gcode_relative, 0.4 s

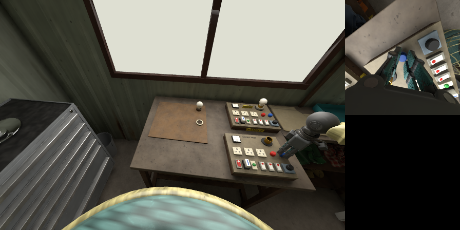R 561 -506 84, 0 0 -100, -73 68 0, 18. Base. Camera 130 13 691, 70 12 -71, 17 -99 0

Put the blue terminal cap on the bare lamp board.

G91 G1 X0.0 Y-0.4 Z1.5 A0.0 B0.0 C0.0 S33.2
